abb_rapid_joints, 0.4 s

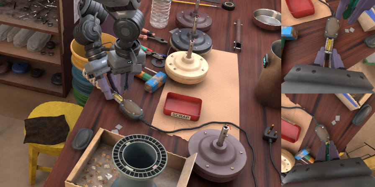R joints 103 -7 -126 81 -55 18 49, 477 50 106, 0 0 -100, -76 -65 0, 13. L joints 63 49 -111 118 -9 -43 -95, 432 100 21, 54 -36 -76, -56 -83 -1, 25. Torso joints 487. Camera 642 -720 782, -11 74 -66, 97 23 9
T_ROB_R: MoveAbsJ [102.6,-6.9,-125.8,80.6,-54.5,18.3,48.9], vmax, fine, tool0;
T_ROB_R: g_MoveTo 12.6;
T_ROB_L: MoveAbsJ [63.0,48.9,-110.6,117.6,-8.6,-43.3,-94.6], vmax, fine, tool0;
T_ROB_L: g_MoveTo 25.1;
Set_torso [487.0];

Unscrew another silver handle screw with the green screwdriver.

T_ROB_R: MoveAbsJ [102.2,-7.1,-126.6,80.5,-53.8,17.8,-1.4], vmax, fine, tool0;
T_ROB_R: g_MoveTo 0.3;
T_ROB_L: MoveAbsJ [62.8,48.7,-110.8,117.1,-8.3,-43.0,-94.9], vmax, fine, tool0;
T_ROB_L: g_MoveTo 0.3;
Set_torso [490.1];
